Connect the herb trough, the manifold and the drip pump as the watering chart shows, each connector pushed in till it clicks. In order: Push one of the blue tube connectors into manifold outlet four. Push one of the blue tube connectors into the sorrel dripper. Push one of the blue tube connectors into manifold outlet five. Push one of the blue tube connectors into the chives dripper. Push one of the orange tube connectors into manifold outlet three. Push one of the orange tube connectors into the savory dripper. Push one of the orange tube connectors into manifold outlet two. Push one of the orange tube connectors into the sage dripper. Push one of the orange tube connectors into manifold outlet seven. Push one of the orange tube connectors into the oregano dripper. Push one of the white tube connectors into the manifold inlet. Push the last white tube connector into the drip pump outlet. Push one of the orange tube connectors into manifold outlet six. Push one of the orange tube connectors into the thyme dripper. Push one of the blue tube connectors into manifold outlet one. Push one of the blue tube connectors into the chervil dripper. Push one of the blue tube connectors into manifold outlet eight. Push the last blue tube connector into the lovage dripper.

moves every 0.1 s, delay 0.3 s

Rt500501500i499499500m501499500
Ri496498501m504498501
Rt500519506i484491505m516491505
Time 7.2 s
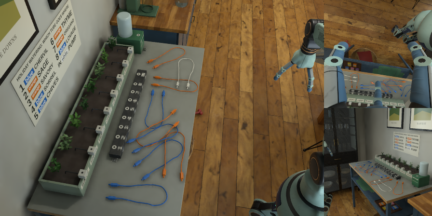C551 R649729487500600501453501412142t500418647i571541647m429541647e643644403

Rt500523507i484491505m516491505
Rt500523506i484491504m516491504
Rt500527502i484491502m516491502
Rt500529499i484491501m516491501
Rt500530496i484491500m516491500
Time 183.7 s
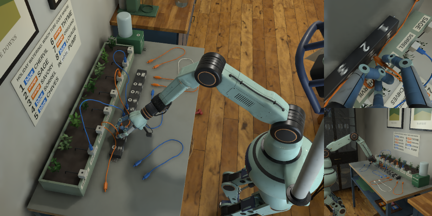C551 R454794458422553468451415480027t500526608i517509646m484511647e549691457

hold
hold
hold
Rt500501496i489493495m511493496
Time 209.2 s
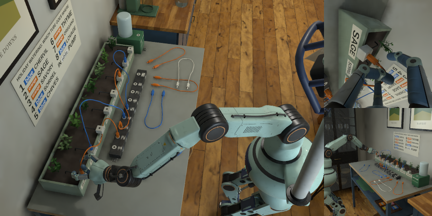C551 R422771397417543534460410516048t500526608i530517645m469517646e543699401

R502499500
R508494497
R517489493
R533488491
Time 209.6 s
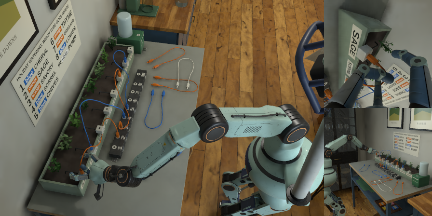C551 R422771397417543534460410516060t500526609i539522647m461522647e543699401

R547490490
R553496491
R554502492
R554505493
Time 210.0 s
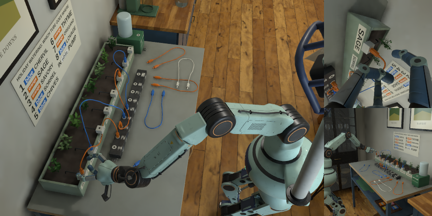C551 R433767394416543534460410516061t500526609i539522647m461522647e547691401

R552506494
R540504495
R525502497
R512502499
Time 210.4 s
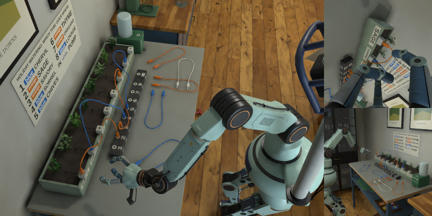C551 R456768391416543534460410516061t500526609i539522647m461522647e557677399

hold
R500500500
hold
hold
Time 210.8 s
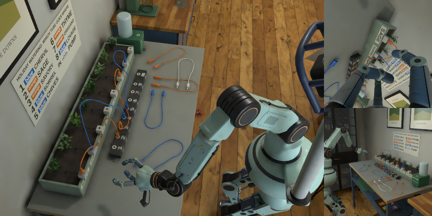C551 R466769389416543534460410516061t500526609i539522647m461522647e561673398

B500498500
B499495500
B498491500
B497487500
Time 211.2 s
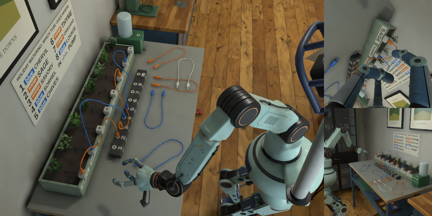C551 R466769389417543534460410516061t500526609i539522647m461522647e561673398

B496484500
B495481500
B494478499
B494475499
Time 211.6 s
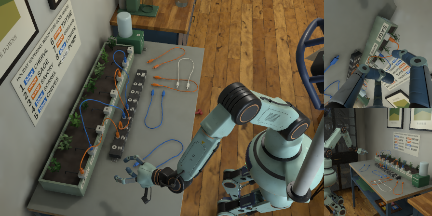C551 R467769394417543534460410516061t500526609i539522647m461522647e563673401

B494472500
B493470500
B492468499
B492466499
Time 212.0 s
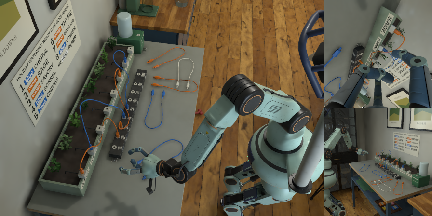C551 R472769403417543535460410516061t500526609i539522647m461522647e567673410

B492464500
B491463500
B491463500
B491461499
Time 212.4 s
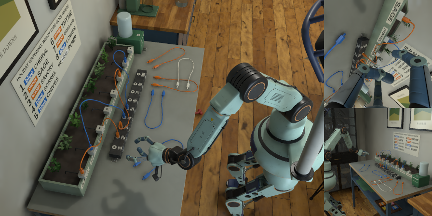C551 R477769417417543535460410516061t500526609i539522647m461522647e572673423

B491461499
B491461499
B491462500
B491464500
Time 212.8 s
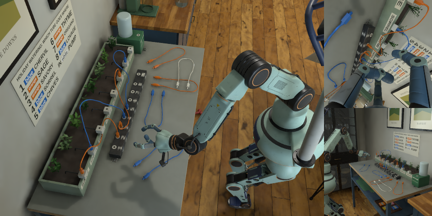C551 R484769433417543535460410516061t500526609i539522647m461522647e579673439

B491465500
B492466499
B493468499
B493470500
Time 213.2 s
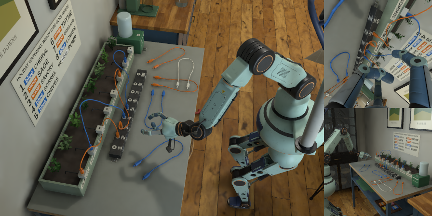C551 R491769449417543535460410516061t500526609i539522647m461522647e586673455

B493472500
B494475500
B495479499
B496482499
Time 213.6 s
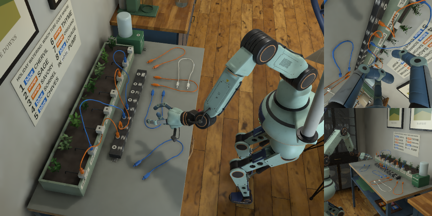C551 R496769462417543535460410516061t500526609i539522647m461522647e592673468

B496485500
B497488500
B498491500
B499495500
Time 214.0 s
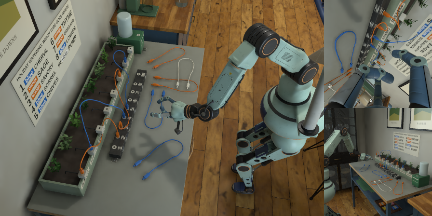C551 R500769471417543535460410517061t500526609i539522647m461522647e595673478

hold
hold
R500493504499503499500
R500487513498508498500
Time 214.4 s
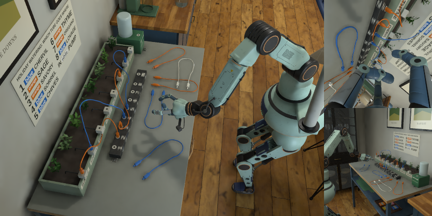C551 R501769474417543535460410517061t500526609i539522647m461522647e597673481

R499492532496518495500
R498501548492528492500
R497507554488533491500
R498509554486533491500
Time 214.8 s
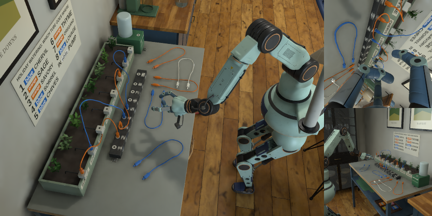C551 R501765478421546541460411522061t500526609i539522647m461522647e598671482

R498510554484532492500
R498509553482531493500
R498508552479529494500
R499509552478528496500
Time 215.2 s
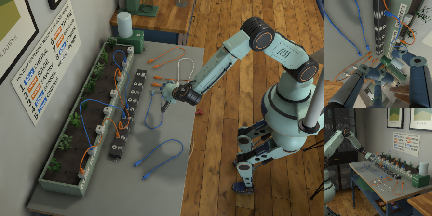C551 R501769503454564561467424556061t500526609i539522647m461522647e594674489

R499508553476527497500
R499509554474526498500
R499509556473525500500
R500510556473524502500
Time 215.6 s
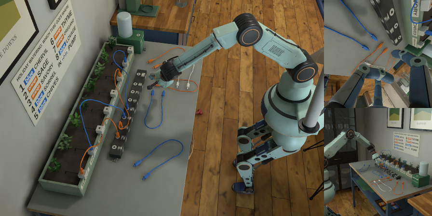C551 R502773525485585551494448585061t500526609i539522647m461522647e587678501

R500510556472523505500
R501510556471522507500
R501510557471520510500
R501511558472520513500
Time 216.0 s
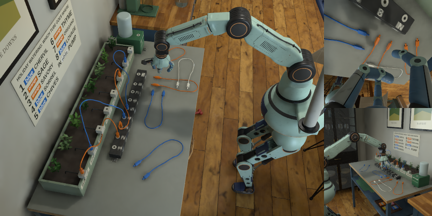C551 R502778549497599516528486595061t500526609i539522647m461522647e584684521

R502512557473520515500
R502514556474519517500
R501523552477517518500
R500532543481515517500
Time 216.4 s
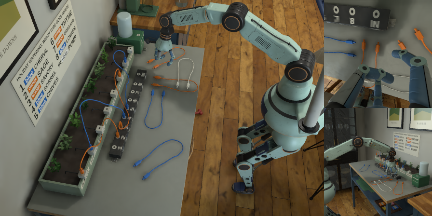C551 R502782572480595478554530579061t500526609i539522647m461522647e586693545

R499531522489509510500
R498524504496503504500
R498514497499501501500
hold
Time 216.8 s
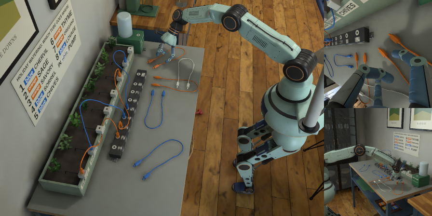C551 R501792593452577458558564551061t500526609i539522647m461522647e591708565

hold
R500500499
Ri490495500m509495500
Ri493496502m507496502
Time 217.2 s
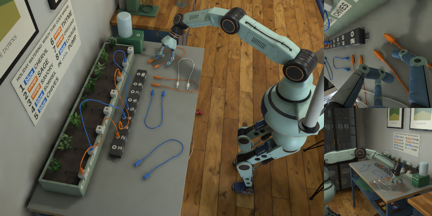C551 R500797593450575458558566549061t500526609i539522647m461522647e591713567

Ri493496502m507496502
Ri492495501m508496501
Ri490494500m510495500
Ri490494499m510494499
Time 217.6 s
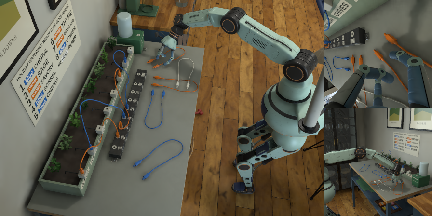C551 R500797592450575458558566549052t500526609i533519648m467519648e591713567

Ri490494499m510494499
Ri491495498m509494498
hold
hold
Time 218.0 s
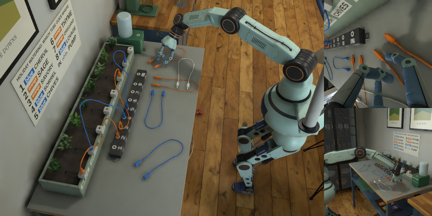C551 R500797592450575458558566549036t500526609i523513648m477514648e591713567

Rm502499500
R498501499
R497502497500501500500
R496502496500502500500
R496502496
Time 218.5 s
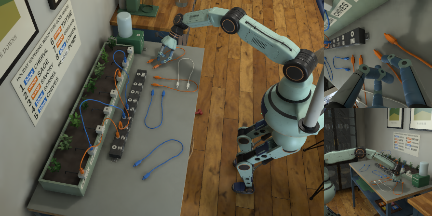C551 R500797592450575458558566549025t500526609i515509646m485509646e591713567

R496503496500501500500
R496503497500502500500
R497502497
R497502496500502500500
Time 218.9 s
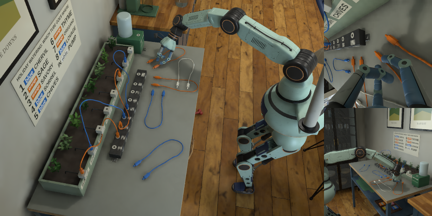C551 R499797591449575458559566548024t500526609i515509646m485508647e590713566

R497502496
R498503498
R499504500
R500503500
